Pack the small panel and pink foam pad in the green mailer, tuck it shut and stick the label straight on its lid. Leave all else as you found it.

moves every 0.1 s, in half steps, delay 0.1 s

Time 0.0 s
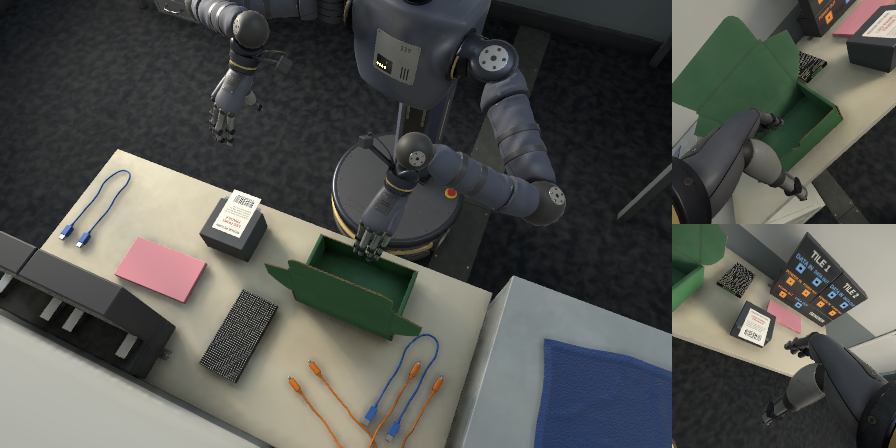C563 R438721432500600500441500419096t515488623i521606624m504606625r487607622l472604602e409702514 L513738370500600500558500581096t515512623i521394624m504394625r488393622l472396602e601723378

hold
R500496500 L500496500
R500486500e500486500 L500486500e500486500
R500472500e500472500 L500472500e500470500
R501460502e500460500 L500458500e500460500
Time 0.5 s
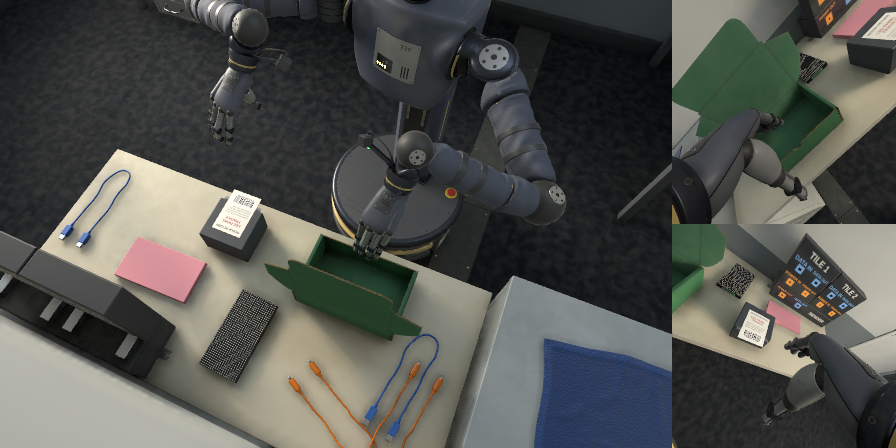C563 R438718431500600500441500419096t515488623i521606624m504606625r487607622l472604602e409699514 L513735370500600500558500581096t515512623i521394624m504394625r488393622l472396602e601720378

R501450502e500454500 L501450502e497454500
R500446500e500452497 L500446500e497452500
R500450500e500452497 L500450500e499452498
R500456500e500456500 L500456500e500456500
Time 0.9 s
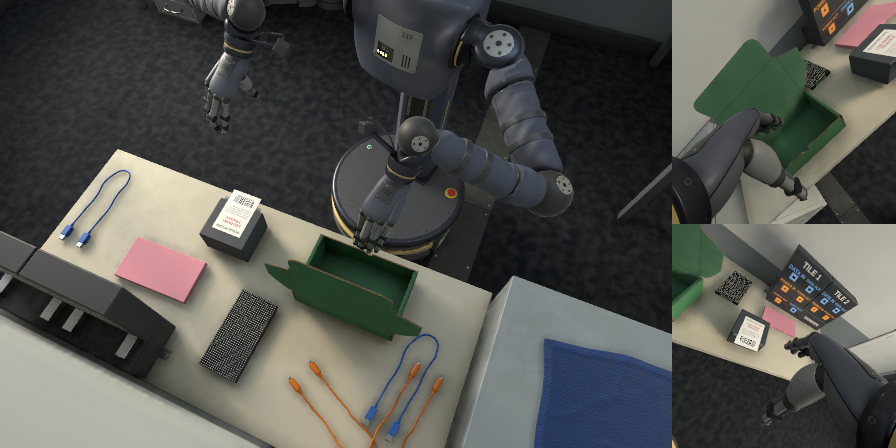C563 R438707432500600500442500419096t515488623i521606624m504606625r487607622l472604602e409689513 L513724370500600500558500581096t515512623i521394624m504394625r488393622l472396602e600710378

R500458500e500458500 L500458500e500458500
R500458500e500458500 L500458500e500460500
R500460500e500460500 L500460500e500460500
R500458500e500460500 L500460500e500460500
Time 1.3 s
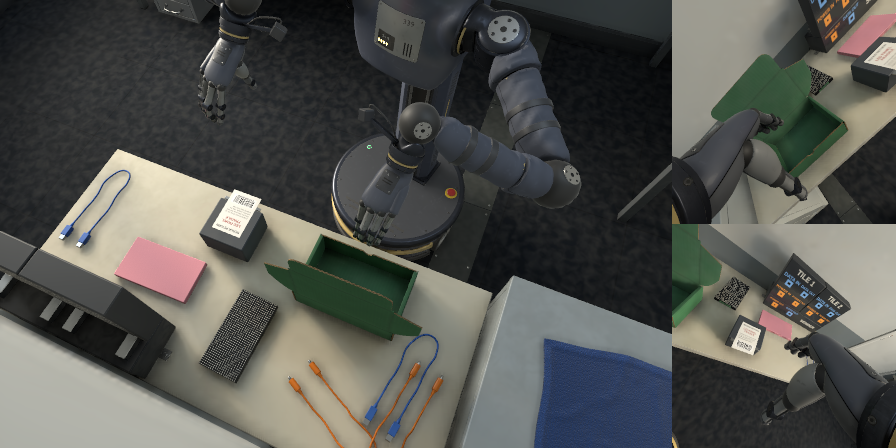C563 R438698432500600500441500419096t515488623i521606624m504606625r487607622l472604602e409680514 L513715370500600500558500581096t515512623i521394624m504394625r488393622l472396602e600701378

R500458500e500458500 L500458500e500460500
R500458500e500458500 L501458502e500458500
R500462500e500460500 L501462502e503460500
R501466502e500462503 L500466500e504462502
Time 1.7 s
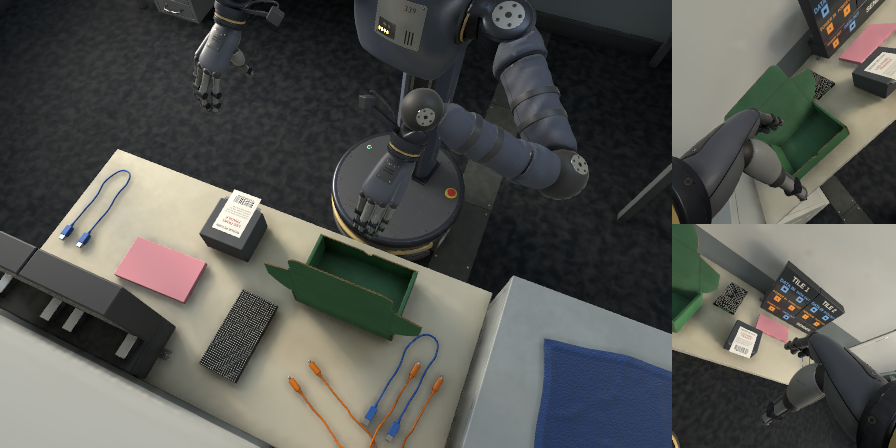C563 R438689432500600500441500419096t515488623i521606624m504606625r487607622l472604602e409671514 L513706370500600500558500581096t515512623i521394624m504394625r488393622l472396602e600692378

R501476502e500468503 L500476500e504468502
R500490500
hold
hold
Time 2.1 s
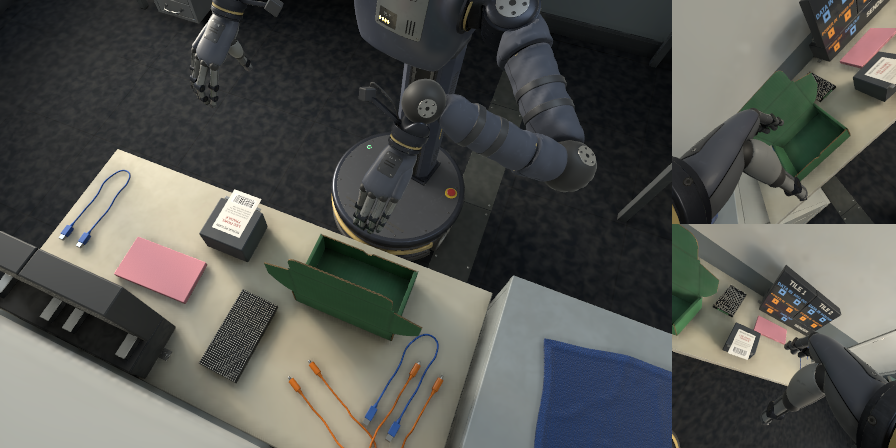C563 R438687432500600500441500419096t515488623i521606624m504606625r487607622l472604602e409667514 L513703370500600500558500581096t515512623i521394624m504394625r488393622l472396602e601688378

hold
hold
hold
B500500505
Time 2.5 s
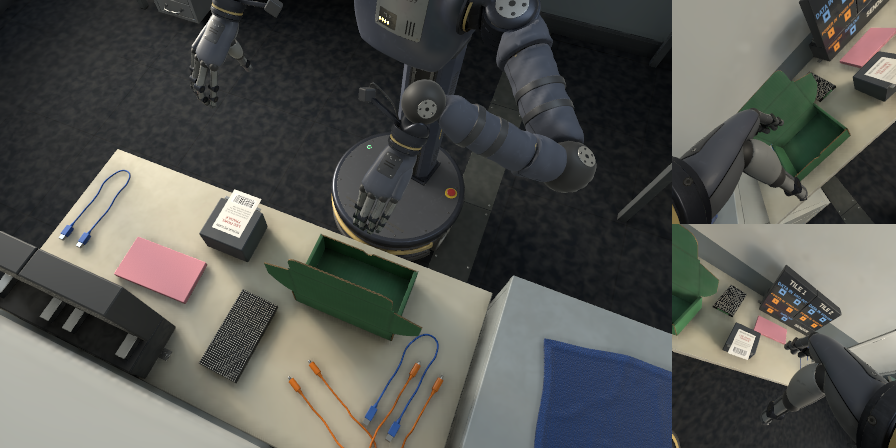C563 R438686432500600500441500419096t515488623i521606624m504606625r487607622l472604602e409667514 L513703370500600500558500581096t515512623i521394624m504394625r488393622l472396602e601688378

B500500514
B500500526
L503500498 B500500536
B500500545
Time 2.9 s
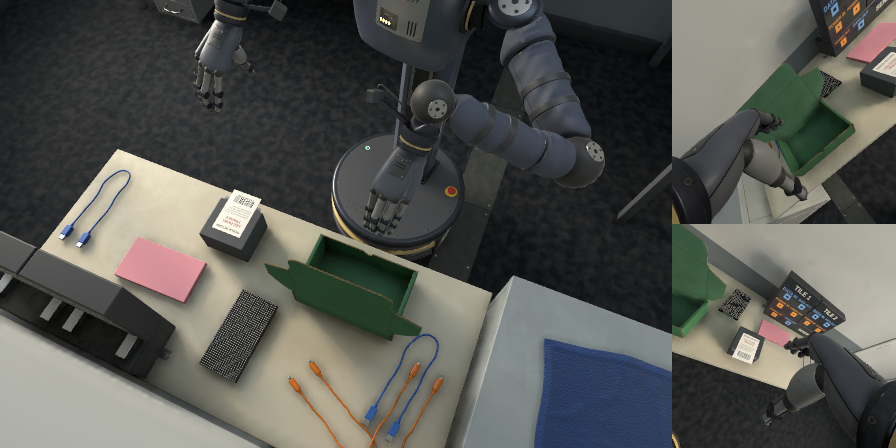C563 R442687425500600500447500415096t515488623i521606624m504606625r487607622l472604602e408667505 L522703368500600500553500585096t515512623i521394624m504394625r488393622l472396602e609688382

R503500498 L504500499 B500500553
B500500560
L503498500 B500500566
R503498500 B500500572
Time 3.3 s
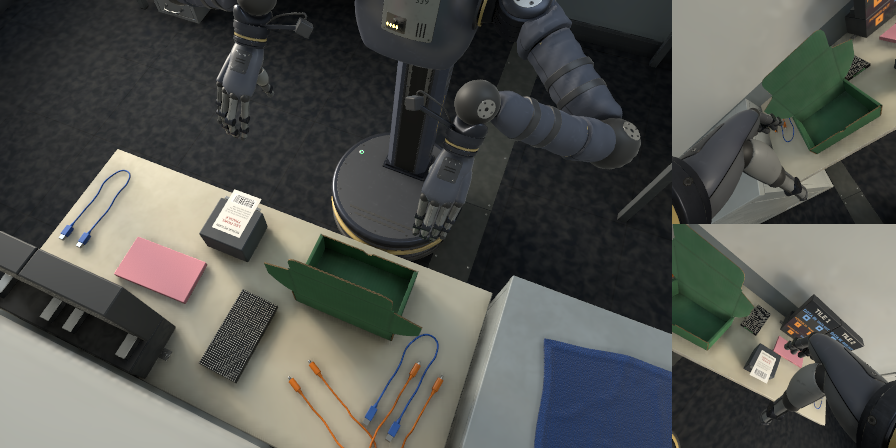C563 R458687408500600500462500407096t515488623i521606624m504606625r487607622l472604602e410667481 L546703366500600500537500593096t515512623i521394624m504394625r488393622l472396602e630688394

R503498500 B500500577
B500500580
B500500582
B500500582
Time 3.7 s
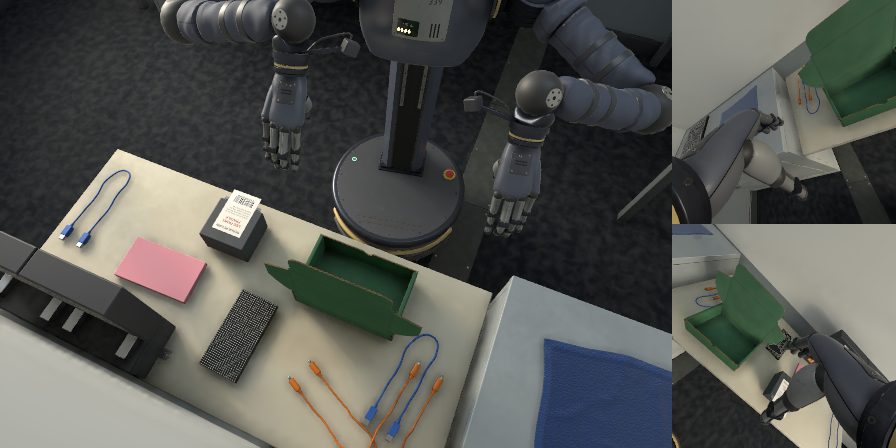C563 R483687390500600500485500401096t515488623i521606624m504606625r487607622l472604602e419667449 L578703369500600500515500599096t515512623i521394624m504394625r488393622l472396602e653688417

B500500582
B500500579
B500500576
B500500571
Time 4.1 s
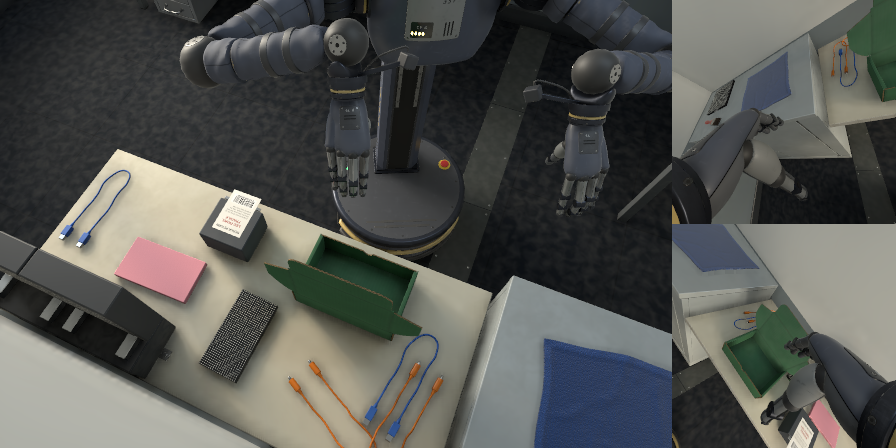C563 R511687378500600500508500400096t515488623i521606624m504606625r487607622l472604602e435667421 L609703381500600500491500600096t515512623i521394624m504394625r488393622l472396602e670688444

B500500565
B500500557
B500500549
L497500500 B500500541
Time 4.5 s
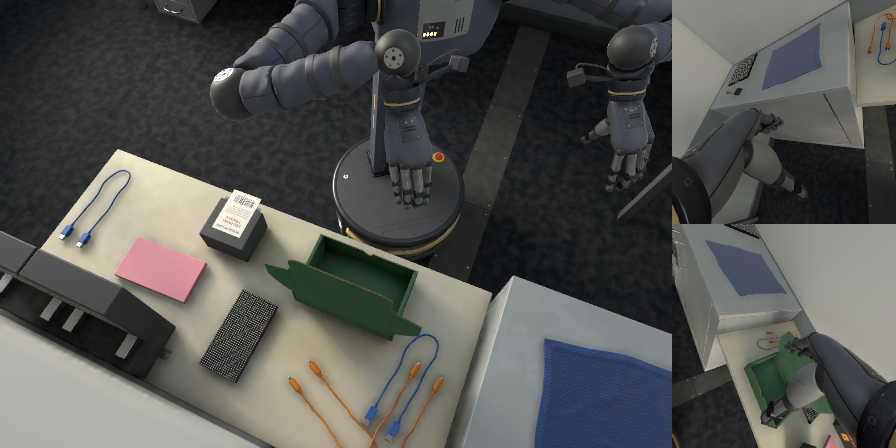C563 R534686374500600500526500403096t515488623i521606624m504606625r487607622l472604602e452667403 L629703393500600500474500597096t515512623i521394624m504394625r488393622l472396602e679688467

R497500500 B500500531
B500500521
R496500501 B500500511
L496498498 B504500503
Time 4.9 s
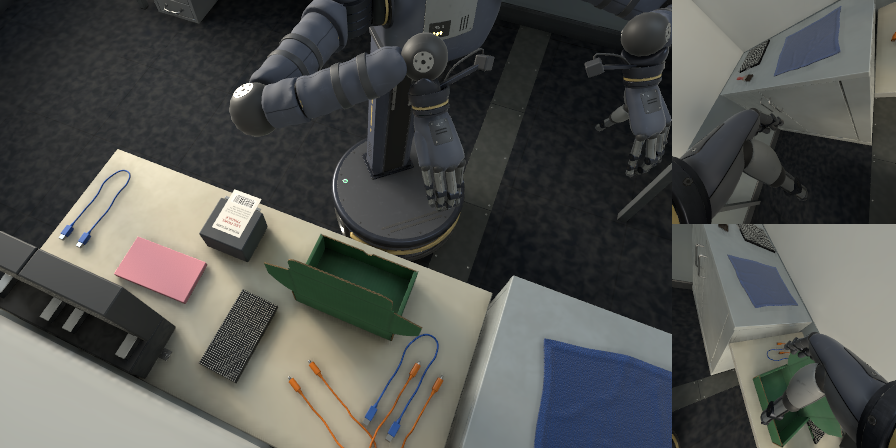C563 R543686373500600500533500405096t515488623i521606624m504606625r487607622l472604602e459667397 L637703399500600500467500595096t515512623i521394624m504394625r488393622l472396602e681688476

B515500499
B530500499
B543500499
B553500499
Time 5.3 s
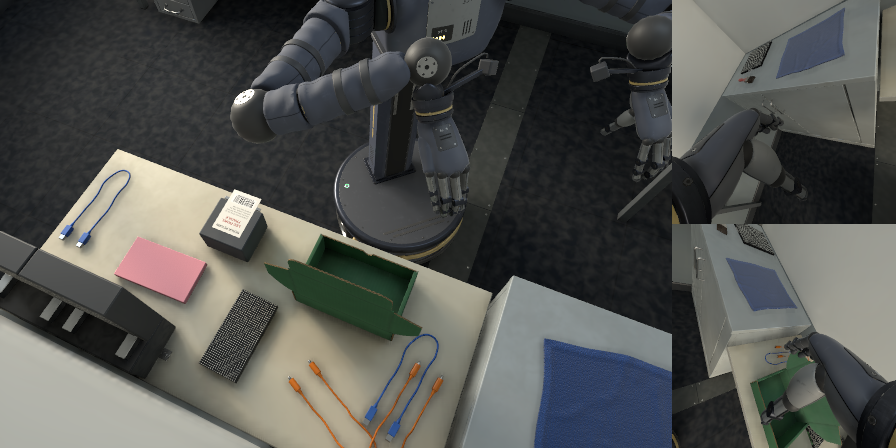C563 R545685365501600499532499405096t515488623i521606624m504606625r487607622l472604602e462667386 L639701391501600499467501595096t515512623i521394624m504394625r488393622l472396602e684688465

B559500499
B562500499
B559500499
B551500500
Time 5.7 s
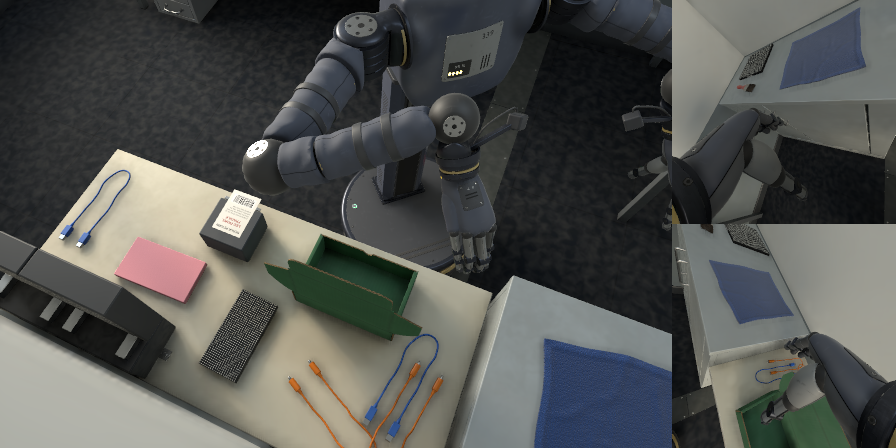C563 R553687337501600501532501405096t515488623i521606624m504606625r487607622l472604602e472667362 L647703363500600500468500595096t515512623i521394624m504394625r488393622l472396602e693688442

B541500500
B528500500
B513500500
B503500496
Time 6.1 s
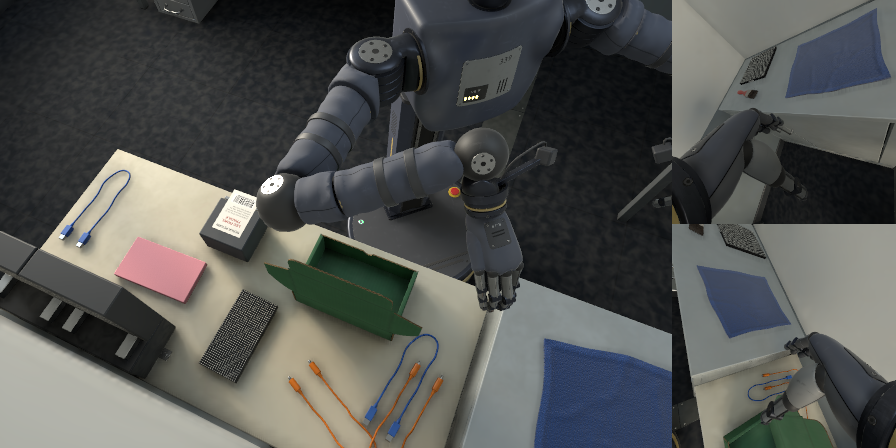C563 R558687326500600500532500405096t515488623i521606624m504606625r487607622l472604602e476667349 L653703351500600500468500595096t515512623i521394624m504394625r488393622l472396602e697688430

B499500486
B499500473
R503502500 L503504500 B499500460
R499504496 L501506494 B500500450
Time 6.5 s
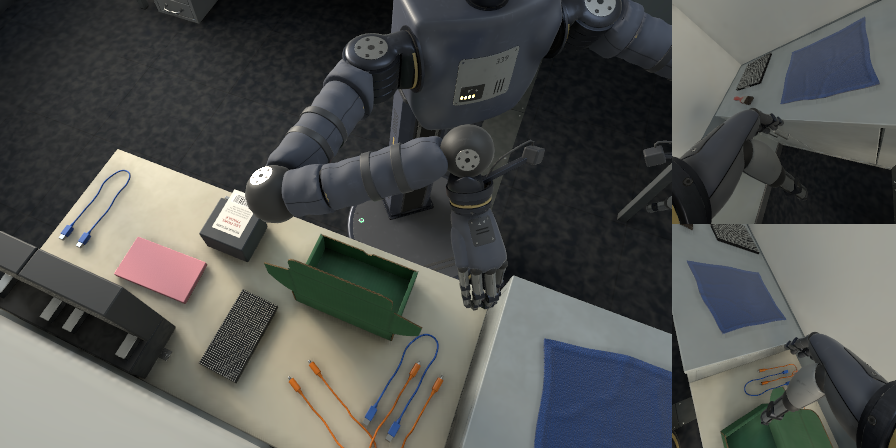C563 R549686328500600500525500403096t515488623i521606624m504606625r487607622l472604602e469667356 L644703347500600499474500597096t515512623i521394624m504394625r488393622l472396602e695688421

B500500440
B500500433
L501500502 B500500427
R504500502 B500500423
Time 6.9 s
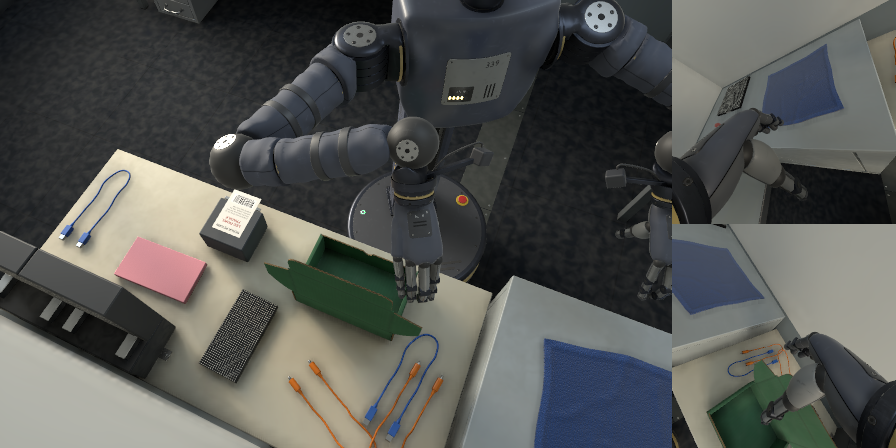C563 R523686333500600500506500400096t515488623i521606624m504606625r487607622l472604602e451667376 L621703333500600500493500600096t515512623i521394624m504394625r488393622l472396602e685688396

B500500421
R502502499 L502504499 B500500421
B500500423
B500500427
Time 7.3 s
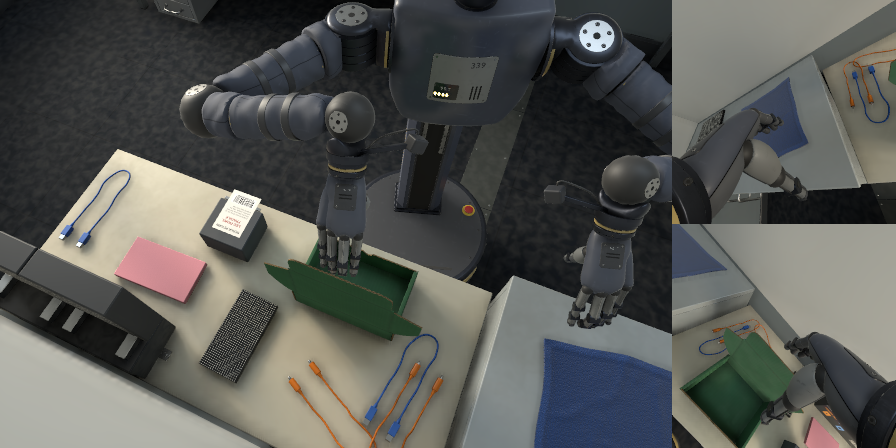C563 R495686345500600500483500401096t515488623i521606624m504606625r487607622l472604602e435667404 L590703322500600500517500599096t515512623i521394624m504394625r488393622l472396602e668688369

B500500433
B500500441
B500500450
B500500461
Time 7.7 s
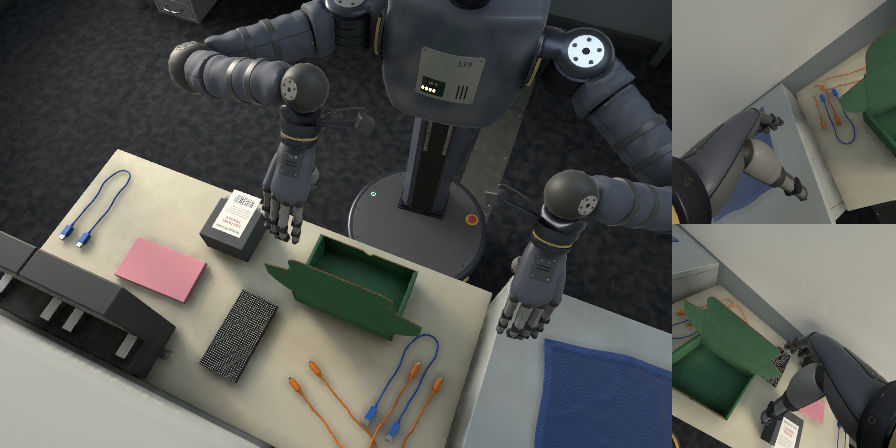C563 R476686359500600500466500406096t515488623i521606624m504606625r487607622l472604602e427667428 L565703320500600500534500594096t515512623i521394624m504394625r488393622l472396602e650688352

L506502498 B500500472
R506500498 L507502500 B500500484
R506500495 L509502498
R506502495 L506504498
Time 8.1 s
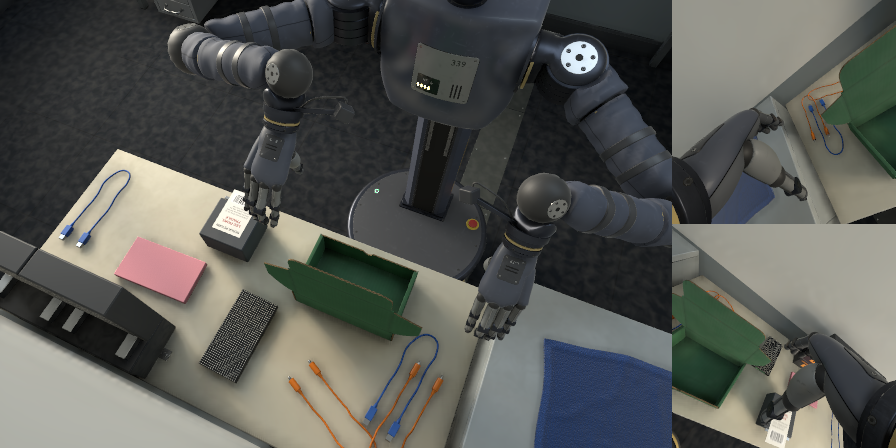C563 R471686364500600500460500408096t515488623i521606624m504606625r487607622l472604602e426667435 L558703320500600500539500592096t515512623i521394624m504394625r488393622l472396602e645688347

hold
hold
hold
hold
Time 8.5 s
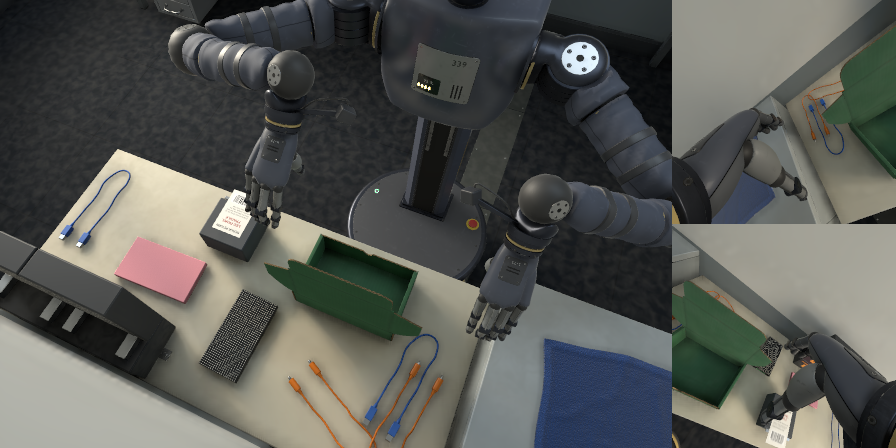C563 R471686364500600500461500408096t515488623i521606624m504606625r487607622l472604602e426667435 L558703319500600500539500592096t515512623i521394624m504394625r488393622l472396602e645688347

Rt500497499i500504498m500501499
Rt499490495i500512494m500508496r500504498l500502499
Rt500482490i500518489m500515491r500509495l499507495
Rt501481486i500520486m500515489r500518488l499513490
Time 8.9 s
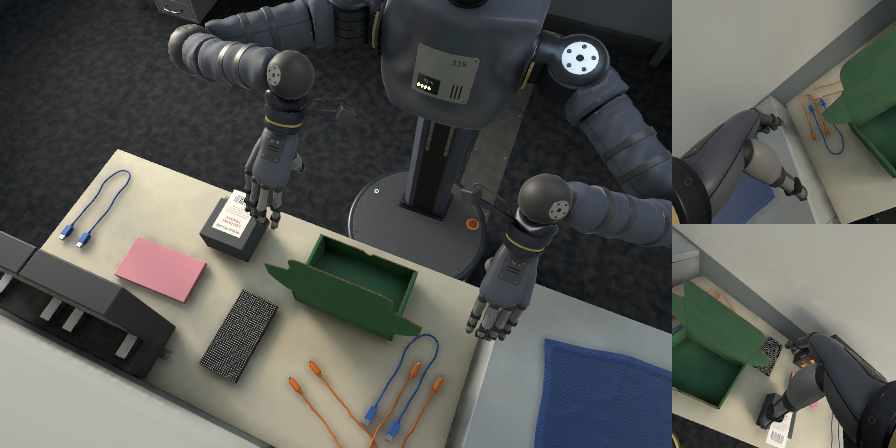C563 R471686363500600500461500408096t514478618i521613621m504614621r487611620l472607601e426667435 L559703319500600500539500592096t515512623i521394624m504394625r488393622l472396602e645688347

Rt504486488i500516486m500515488r500519486l499514488
Rt501492492m500511491r500513490l498514486
Rt498497497r500507494
Rt498499499r500503497
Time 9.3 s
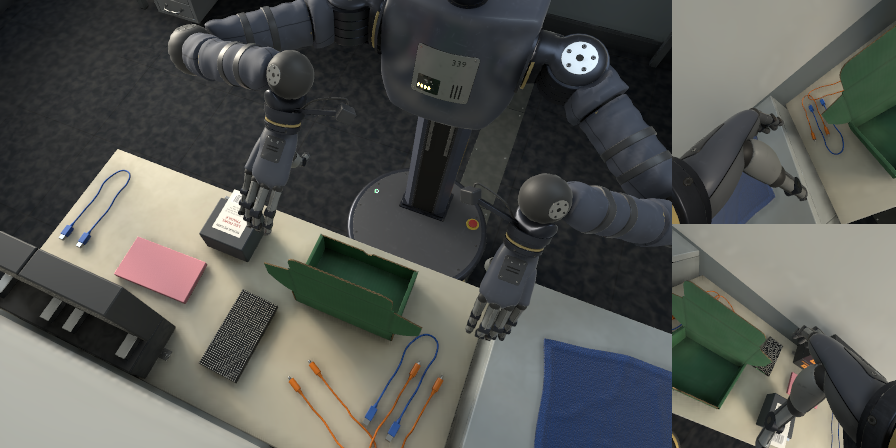C563 R471686364500600500461500408096t516464607i521629607m504630609r487629606l470622587e426667435 L558703319500600500539500592096t515512623i521394624m504394625r488393622l472396602e645688347

R503502498t499503503i500497503m500496503r500496503l502496505
R494512489502490499500t500510509i500489510m500488510r500488510l502490510 L500492500509496506500
R484526479504476499500t500512509i500489509r500488510l501495505 L498478501518492511500
R473542468506464498500t500511508i500491507m500490508r500495504l500496504 L497464502527488519500
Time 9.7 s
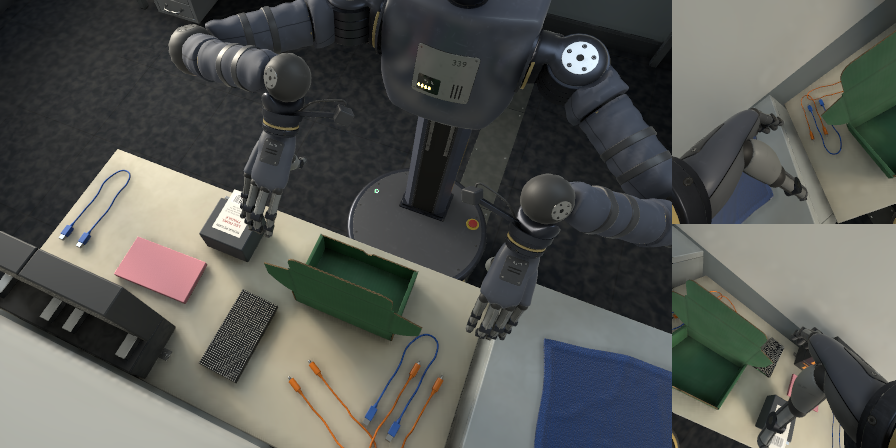C563 R470689362500600501468502405096t515472614i521621615m504621616r487621613l472614595e426669436 L558700320496600506537496593096t515512623i521394624m504394625r488393622l472396602e644688347

R467554457508454497500t500507504i500494504r500495503 L497458502536486528500
R461564449508448497500t500502502i500496502m500498500r500497502 L506460501538490537500
R462570446506444498500t500493495i500498501m500499500 L517466499534496542500
R462576446503444500500t500498498 L530474497528504547500
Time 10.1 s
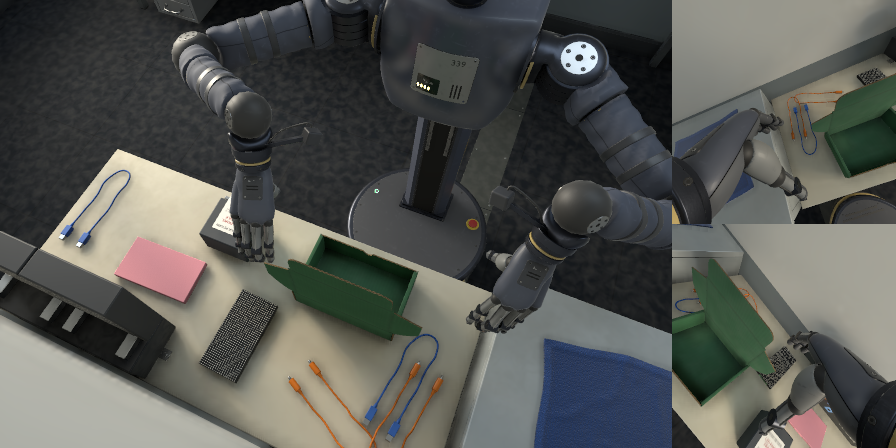C563 R461701352501600508505508400096t515476617i521615619m504616619r487616616l472613596e425676438 L557691321471591530534481592096t515512623i521394624m504394625r488393622l472396602e647688349

R463580445500444500500t500502500 L542484496522510551500
R463584445497444502500t500502501 L554496494514512552500
R463584445492446506500t500502501 L565504496509512551500
R465576451489450506500t500505503i500497502m500498501 L576512500501508544500e592478588
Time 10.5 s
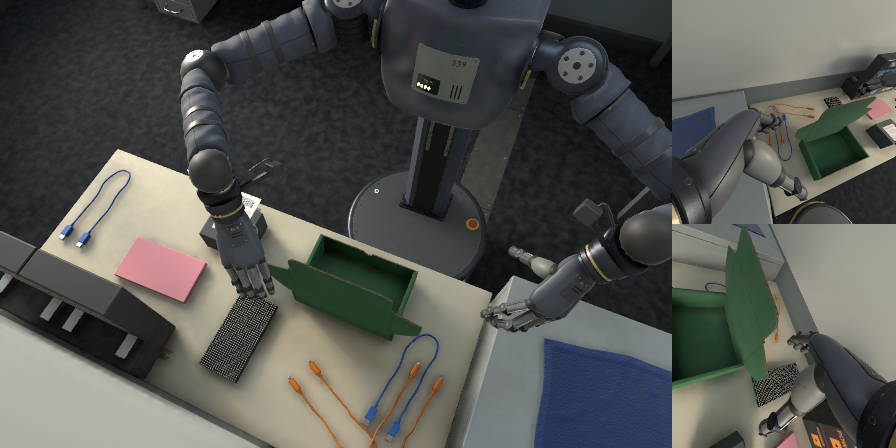C563 R453719340497600506544507410096t515477617i521615619m504616620r487616616l472613596e428684433 L566688321444571543548486587096t515512623i521394624m504394625r488393622l472396602e664693363

R468568459488454507500t500515505i500491503m500495501 L580520507497504535500e601424599
R473560465486458508500t500499500i500501500m500501500e514524482 L578522513495500524500e587366597
R475554471486464508500t500496498i500503498m500502500 L569522518493496510500e555336582
R478550474488468507500i500505498 L563522517493490500500e526348571
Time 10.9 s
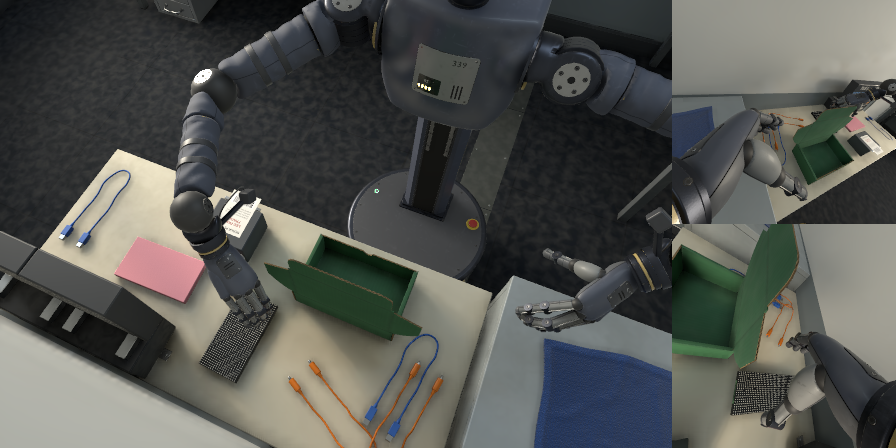C563 R447731332492600495569502427096t515481619i521613620m504615620r487616616l472613596e432690427 L581692323432562540550498587096t515512623i521394624m504394625r488393622l472396602e682667383

R478552474488468507500 L562520516493486498500
R478562471486462508500 L558520516495486494500
R477570470484458509500 L552518516496488491500e508460550
R484568479488466507500 L534514512498492494500
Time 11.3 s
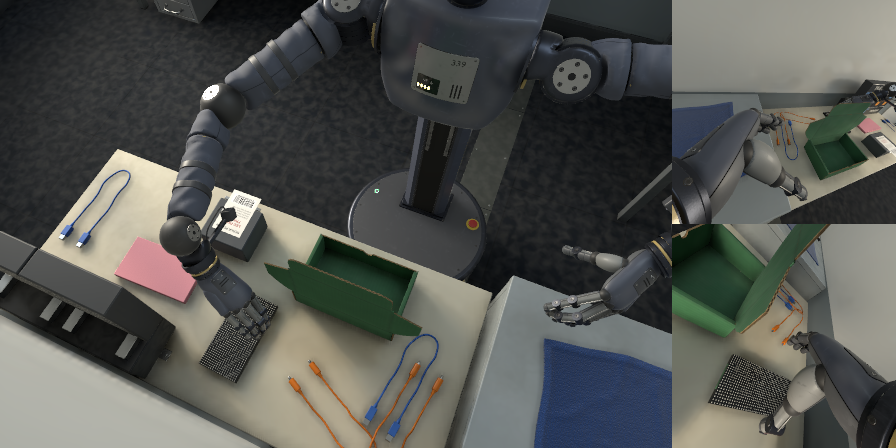C563 R441744325490598483585500448096t515479618i521615619m504616620r487616616l472613596e438695419 L593695326431566530540500591096t515512623i521394624m504394625r488393622l472396602e684651396

R493554490492476506500
R496530495
hold
R503502500498500501500
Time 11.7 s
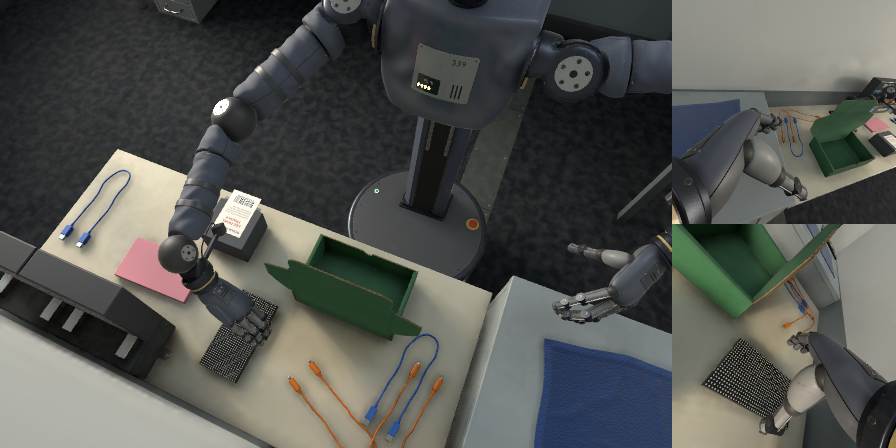C563 R439752324490597479591500457096t515479618i521615619m504616620r487616616l472613596e441698416 L594696327431567529539500592096t515512623i521394624m504394625r488393622l472396602e684651398

hold
hold
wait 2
L504506499
hold
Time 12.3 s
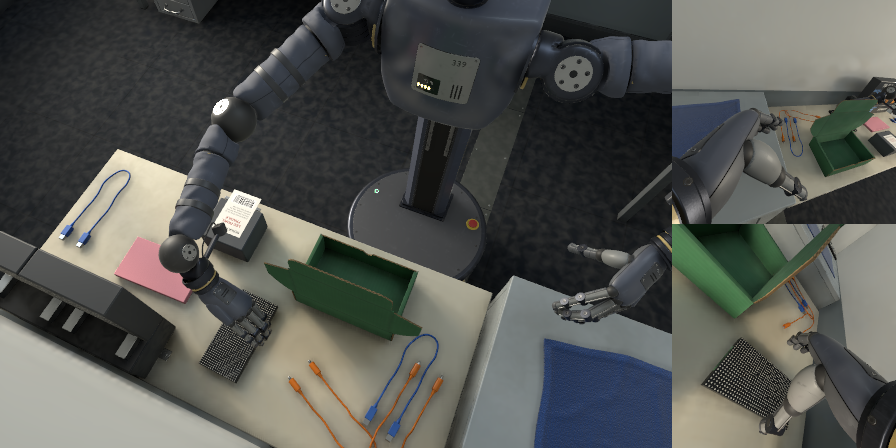C563 R440752324490597478591500458096t515479618i521615619m504616620r487616616l472613596e441698416 L594696327431567529539500592096t515512623i521394624m504394625r488393622l472396602e684651398

L506506501
hold
hold
L504502499
R500510500
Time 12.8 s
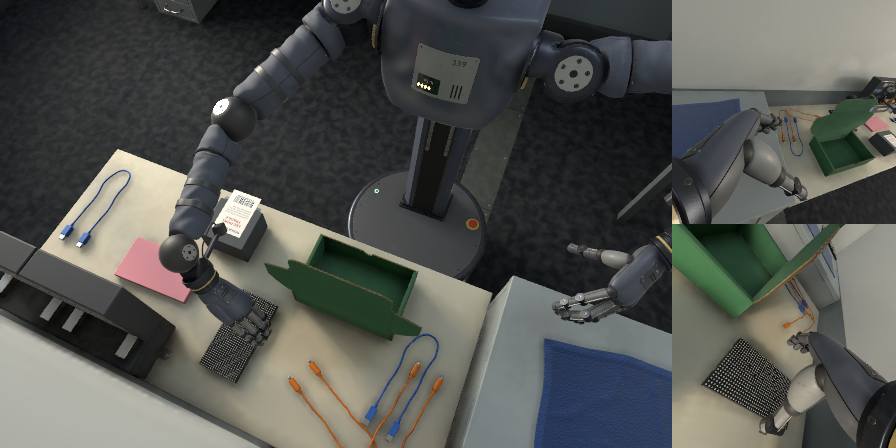C563 R440752324490597478591500458096t515479618i521615619m504616620r487616616l472613596e441698416 L594696327431567529539500592096t515512623i521394624m504394625r488393622l472396602e684651398

R498532501
R498550504
R500558503
R500554500
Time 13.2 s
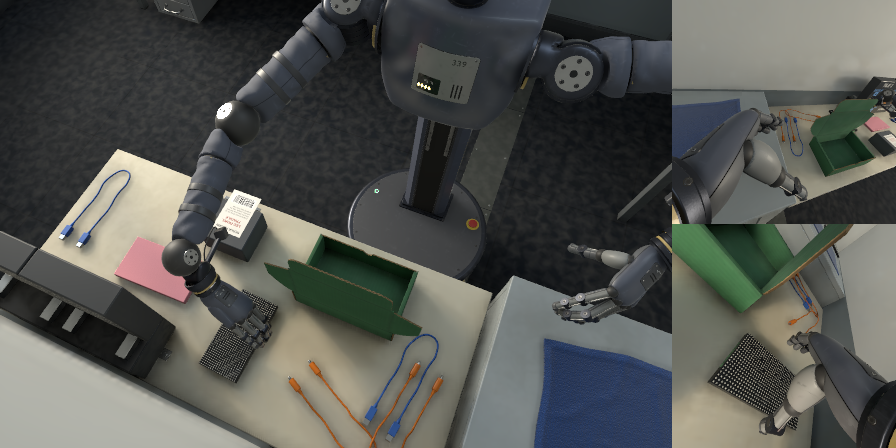C563 R439760324490597478591500458096t515479618i521615619m504616620r487616616l472613596e444701415 L594696327432567529539500592096t515512623i521394624m504394625r488393622l472396602e684651398

R500548500
R503536500
hold
hold
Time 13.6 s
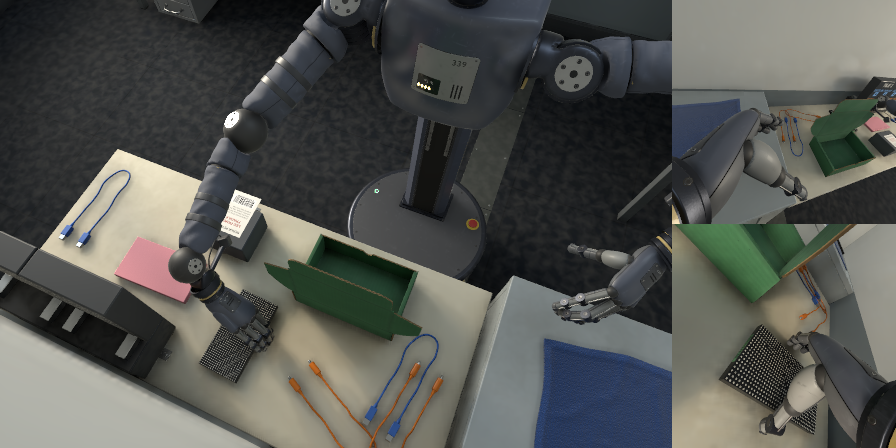C563 R439768324490597478591500458096t515479618i521615619m504616620r487616616l472613596e447704413 L594696327431567529539500592096t515512623i521394624m504394625r488393622l472396602e684651398

hold
hold
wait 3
R504502502t500507504i500492504m500492504r500492505l500493505
Rt500511506i500488506m500487505r500487505l500490507
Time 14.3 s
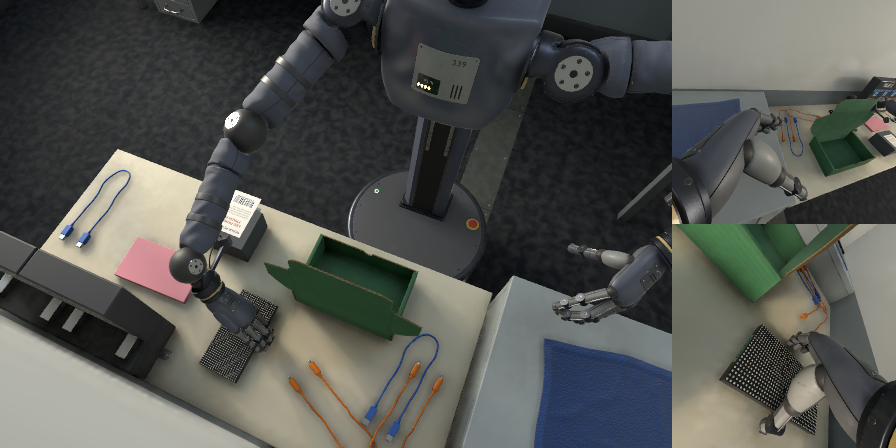C563 R439768324490597478591500458096t515480619i521613620m504614621r487615618l472611597e446704414 L594696327431567529539500592096t515512623i521394624m504394625r488393622l472396602e684651398

Ri500489505m500488504r500487504l500490506
Rt500510504i500490503m500489502r500488501l501490506
R503500500t500505501i500492501m500494500r500494500
Rt500498499m500495500r500496500l500497502
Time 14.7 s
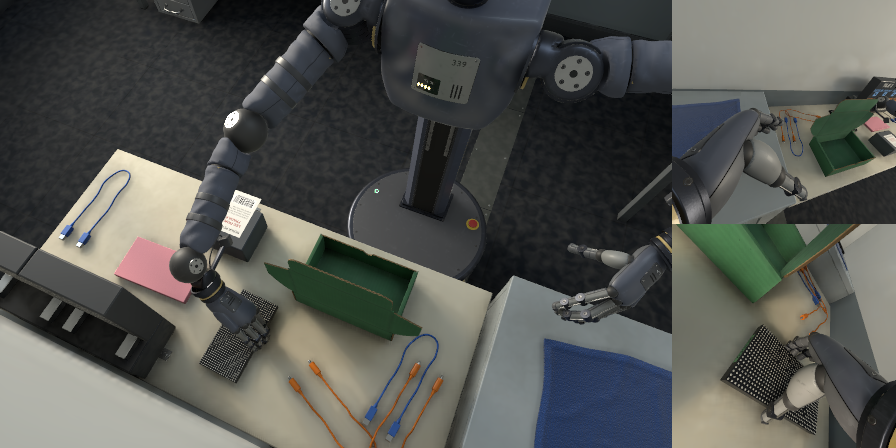C563 R439768324490597478591500457096t515490624i521601625m504600625r487599621l472599605e446704414 L594696327431567529539500592096t515512623i521394624m504394625r488393622l472396602e684651398

Rt500508502i500494502m500498500l500497501
Rt500522505i500489503m500496501r500496501
Rt500531505i500486503m500494501r500495501
Rt501531503i500484502m500493500
